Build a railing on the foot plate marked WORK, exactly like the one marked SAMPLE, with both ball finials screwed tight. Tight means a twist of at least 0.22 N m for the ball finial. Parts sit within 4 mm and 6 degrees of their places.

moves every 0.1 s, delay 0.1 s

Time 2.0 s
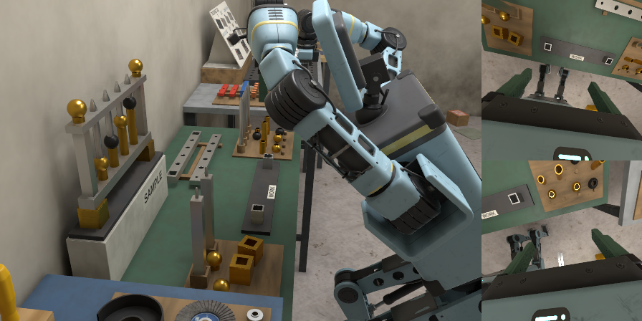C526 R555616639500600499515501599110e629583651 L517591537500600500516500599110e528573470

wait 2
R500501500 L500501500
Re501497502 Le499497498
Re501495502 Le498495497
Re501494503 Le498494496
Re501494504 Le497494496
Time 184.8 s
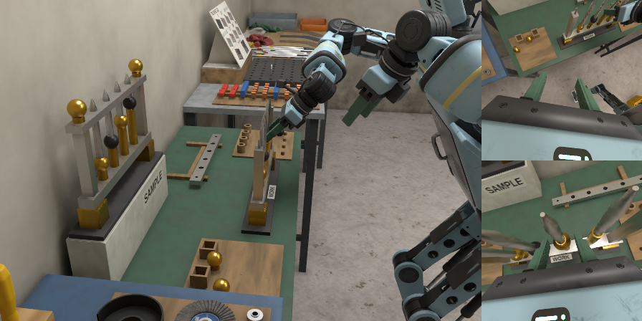C526 R522634569434574508514501599049e583571635 L559583470464586535568499573056e618577399

R517474504
R515482511
R520497523
R528507533501500500504
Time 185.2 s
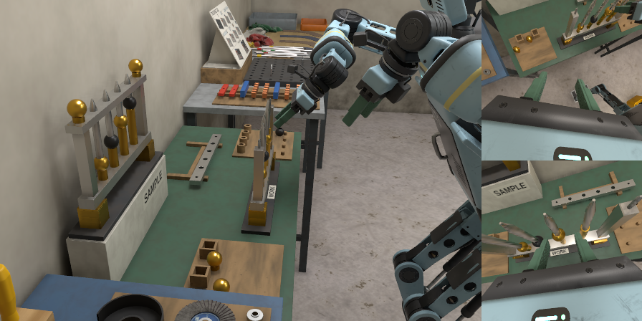C526 R530626574433574508514501599049e588565641 L559583470464586535568499573056e619577399

R533513538e522502538
R534514539e525503537
R533515539e528508539
R532515539e531512539
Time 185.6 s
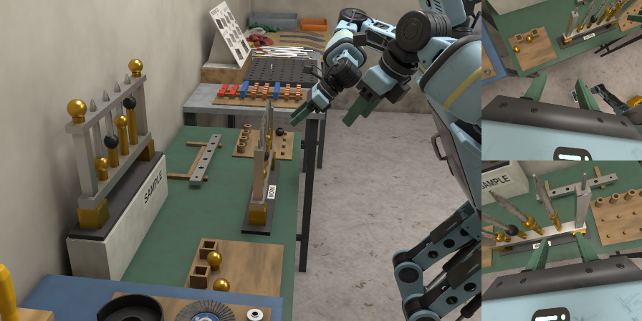C526 R545632591433574508513501599053e599568658 L559583470464586535568499573056e618577400

R529516542e536513538
R526517544500500500503e542515538
R521517546e548517537
R515517548500501500497e552517533
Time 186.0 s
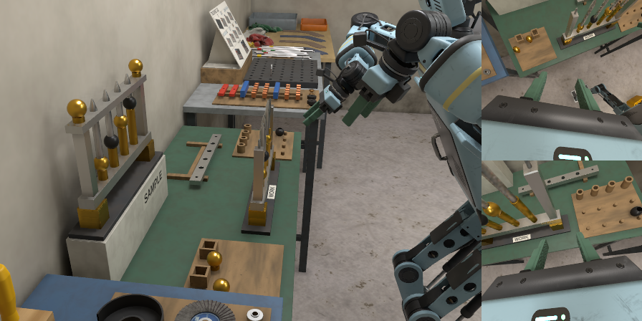C526 R557639610433574508513501599056e618574675 L559583470464586535569499573056e618577399

R510519549
R505517550501500500500
R501517551
R497517551
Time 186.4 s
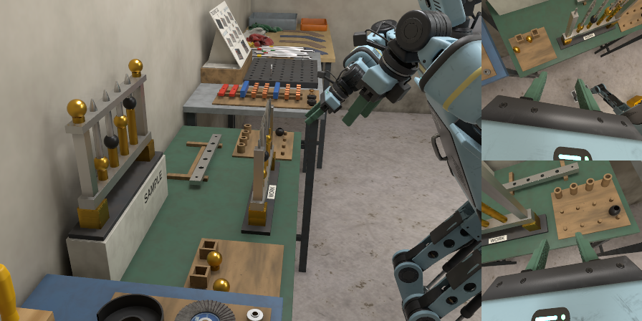C526 R559646632433574509514500599052e641583685 L559583470464586535569499573056e618577400

R494517551
R491517550
R488516549
R485515549
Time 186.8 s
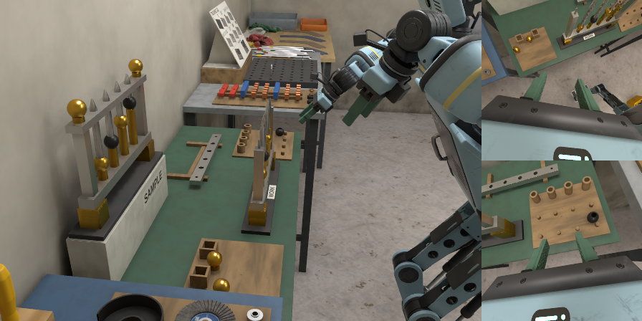C526 R556654654433573509514500599052e654587687 L559583470464586535568499573056e618577400

R484515548
R485514545
R488510534
R492507521
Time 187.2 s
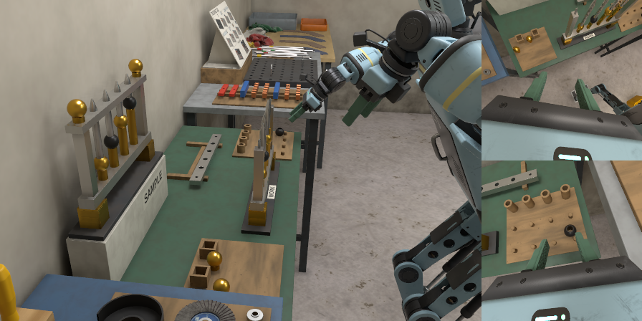C526 R549660673432573509514500599052e654588687 L559583470464586535568499573056e618577400

R496503510
hold
hold
R501500500
R500501500
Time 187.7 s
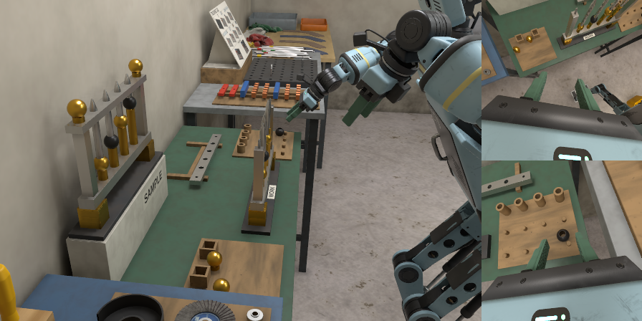C526 R548661676432573510514500599052e654588687 L559583470464586535568499573056e618577400

R496506500
R492513501500500499500
R489519501
R487522501
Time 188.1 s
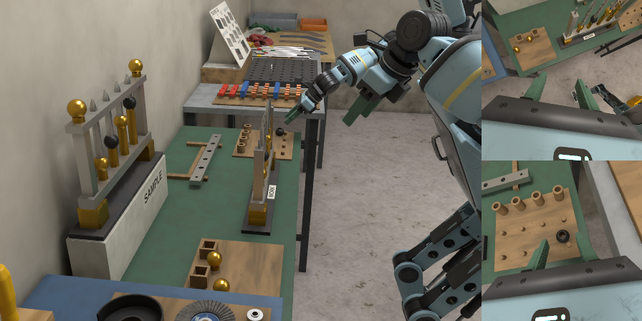C526 R545666676433574510514500599052e648588687 L559583470464586535568499573056e618577400

R487524501499500500500
R487523502
R489518502
R492514501
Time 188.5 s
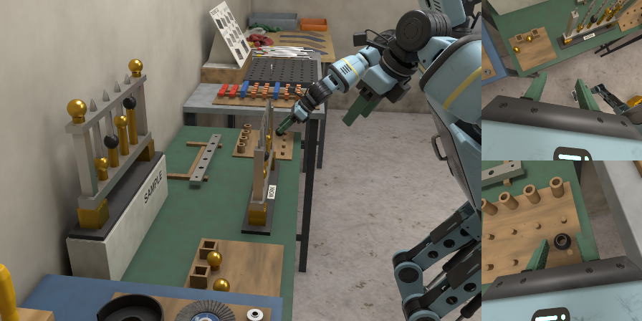C526 R540675677433574509514501599052e639591685 L559583470464586535568499573056e618577400

R496508500
hold
hold
R500499500500500500460
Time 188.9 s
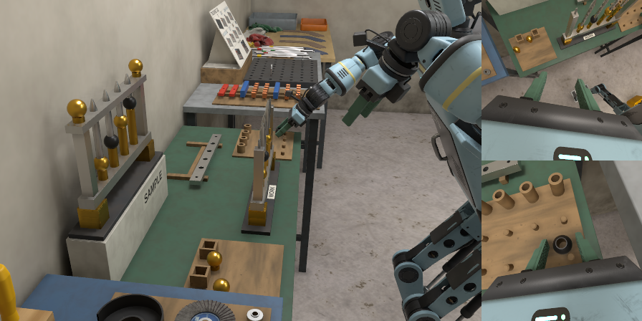C526 R539678677433574509514501599052e637592684 L559583470464586535568499573056e618577400

R500500500500500500460
R500500500500500500460
R500500500500500500465
R500499500
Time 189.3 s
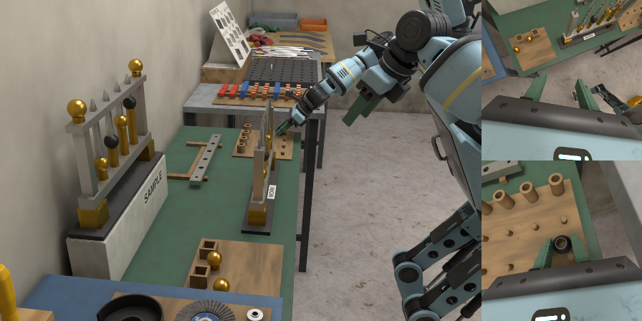C526 R539678677433574509514501599034e638592684 L559583470464586535568499573056e618577400

R500492501
R500482500
R501472495
R502465489
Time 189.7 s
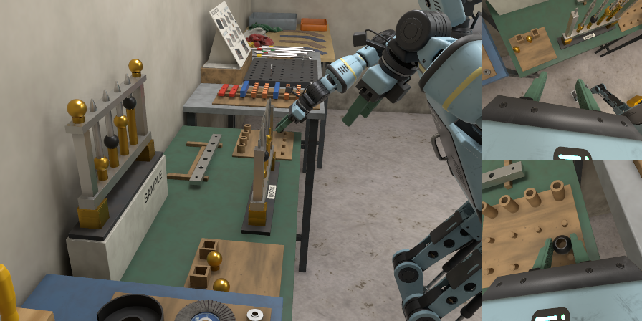C526 R539670676433574509514501599034e640590685 L559583470464586535568499573056e618577400

R503464476
R504467463
R505468458
R505469457
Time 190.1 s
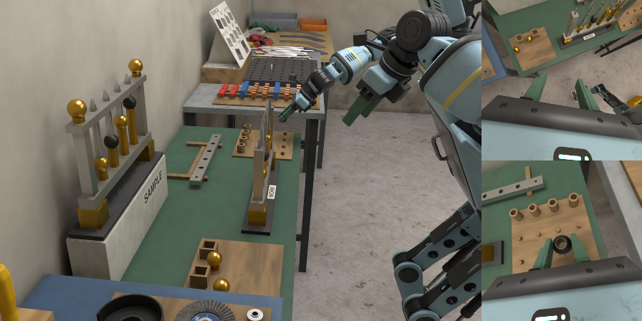C526 R541655662433574509514501599034e644587686 L559583470464586535568499573056e618577400

R504470457
R502470457
R501470457
R499469456e476485493
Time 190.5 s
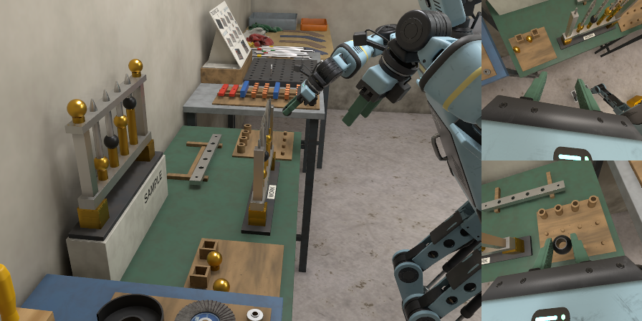C526 R542642643433574509514501599034e638584684 L559583470464586535568499573056e618577400

R495469457
R493469458
R490470458
R487469458e464479479
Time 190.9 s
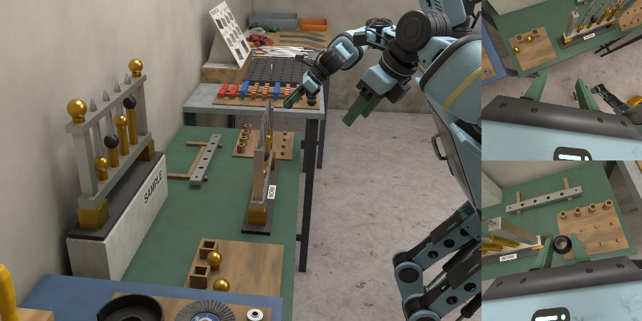C526 R539628624433574509514501599034e624576679 L559583470464587535568499573056e618577399

R485470459e464476475
R483469460
R480470461
R479470461
